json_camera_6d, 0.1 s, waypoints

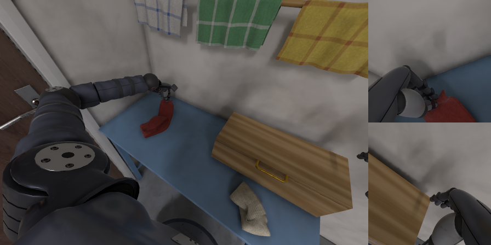R 470 132 356, 0 67 74, 57 -61 55, 96, tips 15 -12 123, 21 106 124, 4 106 125, -13 107 122, -28 104 102. L -98 -137 814, 2 59 80, -27 78 -57, 0, tips 15 -39 125, 21 -52 126, 4 -50 126, -13 -47 122, -28 -49 109. Base. Head 35 48. Camera 585, 0 -67 -74
{"right": {"position": [0.470, 0.132, 0.356], "rotation": [-0.819, -0.426, 0.384, 0.574, -0.608, 0.549], "gripper": 0.096, "thumb": [0.015, -0.012, 0.123], "index": [0.021, 0.106, 0.124], "middle": [0.004, 0.106, 0.125], "ring": [-0.013, 0.107, 0.122], "little": [-0.028, 0.104, 0.102]}, "left": {"position": [-0.098, -0.137, 0.814], "rotation": [0.962, 0.204, -0.179, -0.271, 0.778, -0.567], "gripper": 0.000, "thumb": [0.015, -0.039, 0.125], "index": [0.021, -0.052, 0.126], "middle": [0.004, -0.050, 0.126], "ring": [-0.013, -0.047, 0.122], "little": [-0.028, -0.049, 0.109]}, "base": [0.000, 0.000, 0.000], "head": [0.611, 0.837]}

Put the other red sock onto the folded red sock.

{"right": {"position": [0.470, 0.132, 0.356], "rotation": [-0.819, -0.426, 0.384, 0.574, -0.608, 0.549], "gripper": 0.096, "thumb": [0.015, -0.012, 0.123], "index": [0.021, 0.106, 0.124], "middle": [0.004, 0.106, 0.125], "ring": [-0.013, 0.107, 0.122], "little": [-0.028, 0.104, 0.102]}, "left": {"position": [-0.100, -0.138, 0.805], "rotation": [0.965, 0.196, -0.175, -0.262, 0.773, -0.578], "gripper": 0.000, "thumb": [0.017, -0.062, 0.116], "index": [0.020, -0.039, 0.121], "middle": [0.005, -0.044, 0.123], "ring": [-0.013, -0.047, 0.122], "little": [-0.028, -0.050, 0.109]}, "base": [0.000, 0.000, 0.000], "head": [0.608, 0.838]}
